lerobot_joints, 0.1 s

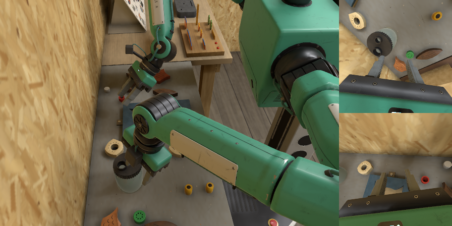R joints 121 8 -132 121 36 -48 -54, 554 44 84, 66 33 -68, 37 -92 -10, 44. L joints -33 110 34 126 -86 68 -90, 487 370 142, 24 -5 -97, -64 74 -20, 54. Torso joints 593. Camera 426 751 729, -3 -70 -71, -100 3 0
{"right_j1.pos": 121.0, "right_j2.pos": 8.0, "right_j3.pos": -132.4, "right_j4.pos": 120.9, "right_j5.pos": 35.7, "right_j6.pos": -47.7, "right_j7.pos": -54.2, "right_grip.pos": 40, "left_j1.pos": -32.8, "left_j2.pos": 109.6, "left_j3.pos": 33.6, "left_j4.pos": 125.6, "left_j5.pos": -85.7, "left_j6.pos": 68.0, "left_j7.pos": -90.4, "left_grip.pos": 49, "t1.pos": 593.3}

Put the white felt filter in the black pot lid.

{"right_j1.pos": 119.5, "right_j2.pos": 13.5, "right_j3.pos": -129.7, "right_j4.pos": 120.7, "right_j5.pos": 49.1, "right_j6.pos": -57.7, "right_j7.pos": -59.4, "right_grip.pos": 40, "left_j1.pos": -29.5, "left_j2.pos": 103.5, "left_j3.pos": 32.4, "left_j4.pos": 128.0, "left_j5.pos": -89.9, "left_j6.pos": 69.9, "left_j7.pos": -73.6, "left_grip.pos": 49, "t1.pos": 591.3}
